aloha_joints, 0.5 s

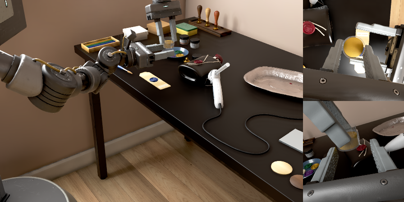R joints 51 -15 -102 65 46 -36 -133, 578 269 122, 83 56 0, 56 -83 0, 56. L joints 109 47 -117 101 -52 11 91, 581 283 156, 22 -31 -92, -83 -56 0, 35. Torso joints 659. Camera 762 -927 614, -17 85 -50, 98 19 -2
[1.905, 0.816, -2.044, 1.763, -0.909, 0.186, 1.585, 0.32, 0.894, -0.266, -1.777, 1.143, 0.811, -0.635, -2.319, 0.51, 0.659]

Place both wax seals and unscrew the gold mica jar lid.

[1.877, 0.892, -2.113, 1.523, -0.882, 0.246, 1.492, 0.27, 0.870, -0.180, -1.868, 1.408, 1.034, -0.733, -2.523, 0.61, 0.658]
